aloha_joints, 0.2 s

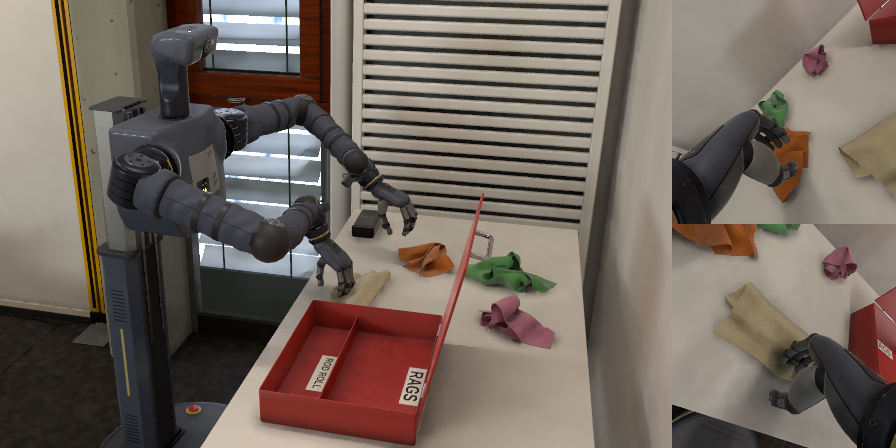R joints 72 1 -99 98 -134 88 -79, 412 113 823, -21 0 -98, 98 1 -21, 44, tips 15 17 124, 21 76 126, 3 77 126, -13 76 121, -28 79 110. L joints 87 77 -104 119 41 -42 59, 529 322 914, 17 -2 -99, -98 12 -17, 30, tips 15 -24 124, 21 -69 125, 4 -69 125, -12 -70 122, -28 -71 110. Torso joints 680. Base. Camera 1031 -1624 1747, -31 87 -38, 94 33 0
[1.514, 1.345, -1.818, 2.072, 0.709, -0.731, 1.023, 0.31, 0.015, -0.024, 0.124, 0.021, -0.069, 0.125, 0.004, -0.069, 0.125, -0.012, -0.070, 0.122, -0.028, -0.071, 0.110, 1.264, 0.013, -1.734, 1.710, -2.332, 1.530, -1.374, 0.46, 0.015, 0.017, 0.124, 0.021, 0.076, 0.126, 0.003, 0.077, 0.126, -0.013, 0.076, 0.121, -0.028, 0.079, 0.110, 0.680, 0.000, 0.000, 0.000]

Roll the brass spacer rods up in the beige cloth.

[1.514, 1.345, -1.818, 2.072, 0.708, -0.731, 1.023, 0.31, 0.015, -0.024, 0.124, 0.021, -0.069, 0.125, 0.004, -0.070, 0.125, -0.012, -0.070, 0.122, -0.027, -0.071, 0.109, 1.260, 0.010, -1.745, 1.748, -2.343, 1.551, -1.341, 0.46, 0.015, 0.018, 0.124, 0.021, 0.076, 0.126, 0.004, 0.076, 0.125, -0.013, 0.076, 0.121, -0.028, 0.079, 0.110, 0.681, 0.000, 0.000, 0.000]
